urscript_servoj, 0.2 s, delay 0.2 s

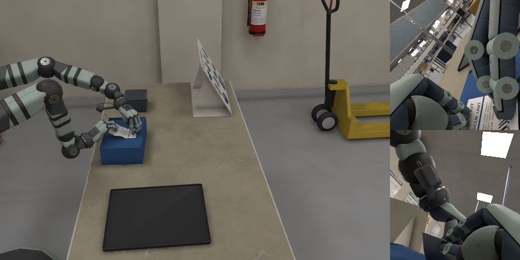R joints 113 -9 22 108 27 98 32, 573 -14 117, 80 48 -37, 49 -16 85, 0, tips 13 33 104, 18 42 105, 3 42 103, -10 40 102. L joints 99 10 55 55 2 -30 -77, 651 -48 94, 12 -31 -94, -35 87 -33, 0, tips 11 -35 104, 18 -41 105, 3 -41 105, -10 -42 102. Torso joints 718. Base. Camera 338 -1550 975, 32 80 -50, 93 -37 -1
servoj([1.9654, -0.1587, 0.3794, 1.8883, 0.4697, 1.7095, 0.5658]) # right
rq_move(255) # right
set_thumb([0.013, 0.033, 0.104]) # right
set_index([0.018, 0.042, 0.105]) # right
set_middle([0.003, 0.042, 0.103]) # right
set_ring([-0.010, 0.040, 0.102]) # right
servoj([1.7339, 0.1745, 0.9635, 0.9564, 0.0368, -0.5320, -1.3457]) # left
rq_move(255) # left
set_thumb([0.011, -0.035, 0.104]) # left
set_index([0.018, -0.041, 0.105]) # left
set_middle([0.003, -0.041, 0.105]) # left
set_ring([-0.010, -0.042, 0.102]) # left
set_torso([0.718])
set_base([0.000, 0.000, 0.0000])

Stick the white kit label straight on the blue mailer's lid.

servoj([1.9655, -0.1593, 0.3792, 1.8876, 0.4693, 1.7083, 0.5668]) # right
set_thumb([0.013, 0.045, 0.100]) # right
set_index([0.017, 0.035, 0.102]) # right
set_middle([0.004, 0.038, 0.101]) # right
servoj([1.7244, 0.1719, 0.9605, 0.9504, 0.0335, -0.5326, -1.3485]) # left
set_thumb([0.014, -0.060, 0.089]) # left
set_index([0.017, -0.029, 0.098]) # left
set_middle([0.004, -0.034, 0.101]) # left
set_ring([-0.010, -0.043, 0.102]) # left
